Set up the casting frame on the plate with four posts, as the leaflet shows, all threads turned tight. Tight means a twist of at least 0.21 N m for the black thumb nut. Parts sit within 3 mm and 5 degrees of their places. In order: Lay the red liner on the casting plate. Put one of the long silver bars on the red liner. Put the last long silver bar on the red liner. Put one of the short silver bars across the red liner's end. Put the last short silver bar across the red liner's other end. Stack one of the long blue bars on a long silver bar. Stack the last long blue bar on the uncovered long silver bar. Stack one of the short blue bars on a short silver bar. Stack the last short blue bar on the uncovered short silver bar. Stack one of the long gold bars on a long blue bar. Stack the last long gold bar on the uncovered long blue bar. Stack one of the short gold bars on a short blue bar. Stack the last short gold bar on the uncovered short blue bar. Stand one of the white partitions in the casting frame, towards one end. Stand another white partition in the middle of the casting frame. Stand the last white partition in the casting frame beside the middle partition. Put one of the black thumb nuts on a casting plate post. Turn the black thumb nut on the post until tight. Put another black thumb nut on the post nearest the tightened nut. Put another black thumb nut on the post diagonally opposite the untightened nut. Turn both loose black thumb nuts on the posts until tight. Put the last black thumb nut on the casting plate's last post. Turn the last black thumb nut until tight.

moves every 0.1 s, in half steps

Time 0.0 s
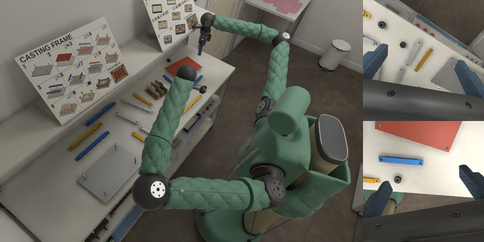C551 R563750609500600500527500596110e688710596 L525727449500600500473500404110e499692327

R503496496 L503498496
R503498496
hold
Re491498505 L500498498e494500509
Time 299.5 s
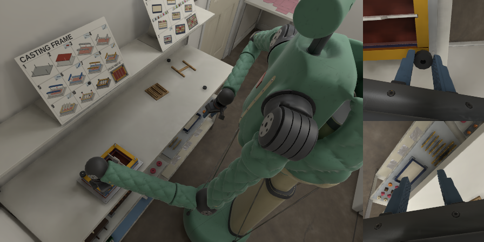C551 R571779485476596516409483462045e647706583 L442785366501600501564500423029e561768350

Re538518480
Re536520480
Re536520478
Re537520476
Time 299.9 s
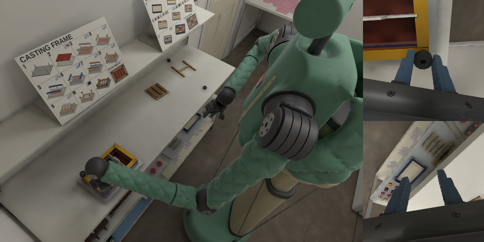C551 R571779485476596516409483462045e655711578 L442785366501600501564500423029e560768350

Re539520474
Re539522472
Re538524470
Re540524468
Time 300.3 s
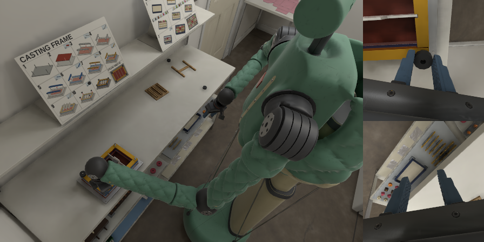C551 R571779485476596516409483462045e664715572 L442785366501600501564500423029e560768350

R501498496e541524464
Re541524462
Re542526459
Re542526457
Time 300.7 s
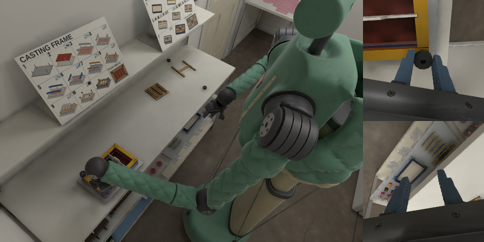C551 R571779485476596516409483462045e674721564 L442785366501600501564500423029e560768350

Re543526453
Re543528449
Re542528446
Re541528442
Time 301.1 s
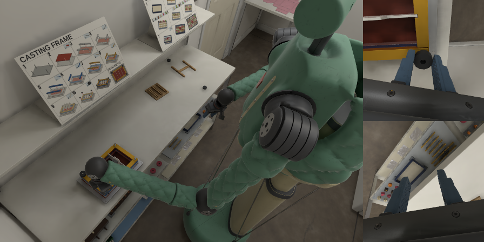C551 R571779485476596516409483462045e684727553 L442785366501600501564500423029e560768350

Re539528438
Re540528434
Re538528434
Re535528429
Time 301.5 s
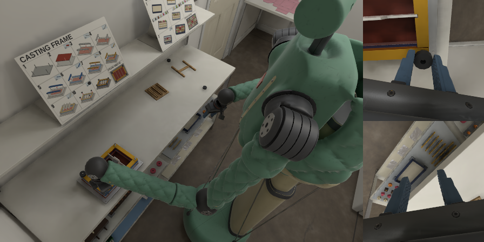C551 R571779485476596516409483462045e693732539 L442785366501600501564500423029e560768350

Re533526425
Re532526422
Re530526418
Re527524417
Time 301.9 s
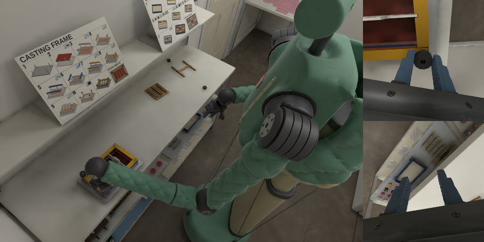C551 R571779485476596516409483462045e701738522 L442785366501600501564500423029e560768350

Re523524413
Re519522414
Re510514441
hold
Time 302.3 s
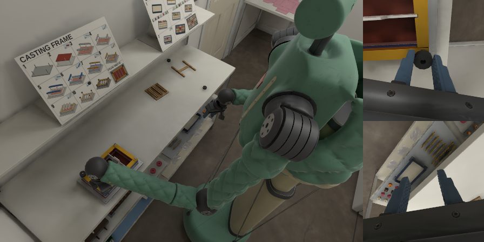C551 R571779485476596516409483462045e706741505 L442785366501600501564500423029e560768350

R500498498
hold
hold
R497498508500504500503
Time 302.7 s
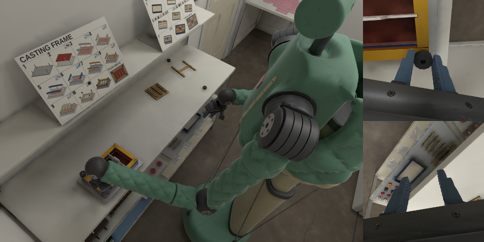C551 R571779485475596516409483462045e706741505 L442785366501600501564500423029e560768350

R490500521498510502505
R483506542493518503500e488512490
R475508563489528502504e482518485
R467510586485538504500e469526480
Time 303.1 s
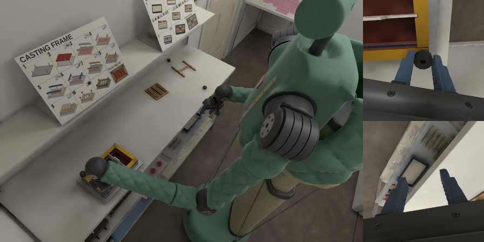C551 R567780494476596515405480476052e704743503 L442785366501600501564500423029e560768350

R460514603483544503504e457536476
R454516614483550503500e443544476
R451514617483552503504e429548477
R451514619483554503500e420550482
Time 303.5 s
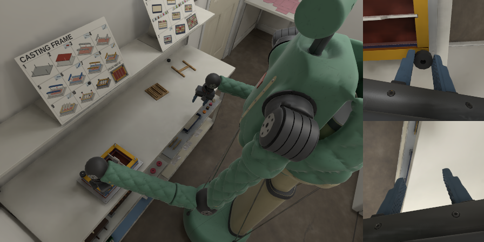C551 R558784519478597509404477514060e693752498 L442785366501600501564500423029e560768350

R453514616485552504504e413548489
R453514616486552502500e403544495
R453514618486552502504e394540502
R453514618486552500500e389536509
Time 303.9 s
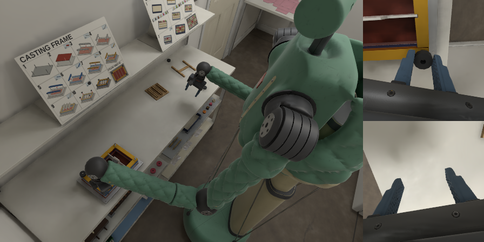C551 R547788544480598505417480552068e673761497 L442785366501600501564500423029e560768350

R451514619486554500503e383532518
R452512615486552500500e382522524
R452512615488552498503e381514532
R451510617489552496500e377506540
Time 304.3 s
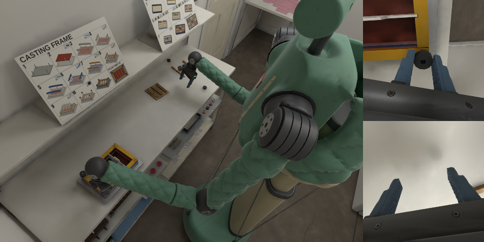C551 R537792570482598501444489582074e649766501 L442785366501600501564500423029e561768350

R449510619490552496500e376500547
R450508615493548495500e383490553
R447506619495548493500e380480562
R449502617498546489500e383470567
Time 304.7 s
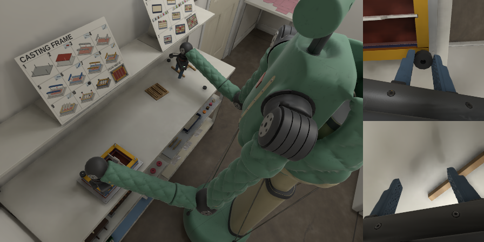C551 R527795593485599499473497596074e624765511 L442785366501600501564500423029e561768350

R447500619498546487503
R450500613500542488500
R451498609500540488500
R457496594502536488500
